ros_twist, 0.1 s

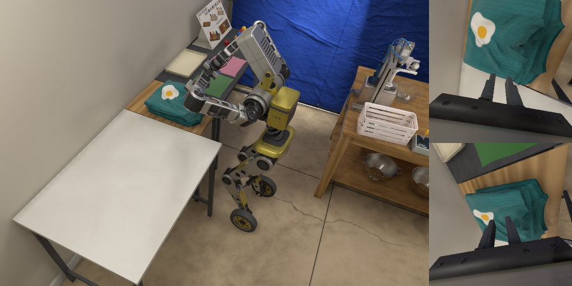R 480 -57 209, 52 17 -84, -85 -4 -53, 22. L 461 140 206, 54 -7 -84, -84 -11 -54, 22. Base. Camera -376 1350 1385, 32 -61 -73, -86 -51 4

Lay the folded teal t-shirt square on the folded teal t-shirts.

right_twist: {linear: {x: -0.048, y: -0.011, z: -0.079}, angular: {x: -0.18, y: -0.28, z: -0.11}}
right_gripper: {position: 0.022}
left_twist: {linear: {x: -0.043, y: 0.007, z: -0.081}, angular: {x: 0.26, y: -0.29, z: 0.07}}
left_gripper: {position: 0.022}
cmd_vel: {linear: {x: 0.000, y: 0.000}, angular: {z: 0.00}}
